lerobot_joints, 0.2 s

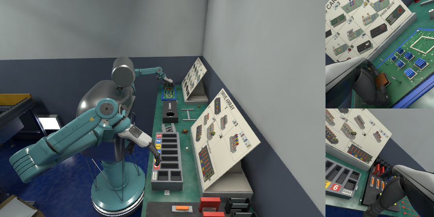R joints 84 119 -21 134 106 -88 46, 339 -419 241, 0 0 -100, 94 -35 0, 96, tips 15 -12 123, 21 106 124, 4 106 125. L joints 112 104 -97 79 107 -55 -30, 426 671 16, 0 0 -100, -100 -1 0, 19, tips 17 -23 107, 17 -68 108, 6 -45 63. Torso joints 134. Base. Camera 440 -841 701, -5 86 -52, 100 4 -3
{"right_j1.pos": 84.4, "right_j2.pos": 118.8, "right_j3.pos": -21.3, "right_j4.pos": 134.0, "right_j5.pos": 106.0, "right_j6.pos": -88.4, "right_j7.pos": 46.5, "right_grip.pos": 100, "right_thumb_x.pos": 15.0, "right_thumb_y.pos": -12.0, "right_thumb_z.pos": 123.1, "right_index_x.pos": 21.2, "right_index_y.pos": 105.7, "right_index_z.pos": 124.2, "right_middle_x.pos": 4.0, "right_middle_y.pos": 106.3, "right_middle_z.pos": 125.3, "left_j1.pos": 112.5, "left_j2.pos": 104.4, "left_j3.pos": -96.6, "left_j4.pos": 79.1, "left_j5.pos": 106.9, "left_j6.pos": -54.6, "left_j7.pos": -30.4, "left_grip.pos": 20, "left_thumb_x.pos": 16.9, "left_thumb_y.pos": -22.6, "left_thumb_z.pos": 106.6, "left_index_x.pos": 17.2, "left_index_y.pos": -67.9, "left_index_z.pos": 107.9, "left_middle_x.pos": 6.4, "left_middle_y.pos": -44.7, "left_middle_z.pos": 62.8, "t1.pos": 133.9, "forward.pos": 0.0, "left.pos": 0.0, "turn_left.pos": 0.0}

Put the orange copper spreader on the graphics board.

{"right_j1.pos": 84.4, "right_j2.pos": 118.8, "right_j3.pos": -21.3, "right_j4.pos": 134.0, "right_j5.pos": 106.1, "right_j6.pos": -88.4, "right_j7.pos": 46.5, "right_grip.pos": 100, "right_thumb_x.pos": 15.0, "right_thumb_y.pos": -12.0, "right_thumb_z.pos": 123.1, "right_index_x.pos": 21.2, "right_index_y.pos": 105.6, "right_index_z.pos": 124.3, "right_middle_x.pos": 4.0, "right_middle_y.pos": 106.3, "right_middle_z.pos": 125.3, "left_j1.pos": 112.5, "left_j2.pos": 104.4, "left_j3.pos": -95.5, "left_j4.pos": 79.1, "left_j5.pos": 106.4, "left_j6.pos": -55.7, "left_j7.pos": -30.0, "left_grip.pos": 22, "left_thumb_x.pos": 16.8, "left_thumb_y.pos": -20.1, "left_thumb_z.pos": 106.6, "left_index_x.pos": 17.2, "left_index_y.pos": -70.5, "left_index_z.pos": 107.8, "left_middle_x.pos": 6.4, "left_middle_y.pos": -44.3, "left_middle_z.pos": 63.0, "t1.pos": 133.9, "forward.pos": 0.0, "left.pos": 0.0, "turn_left.pos": 0.0}
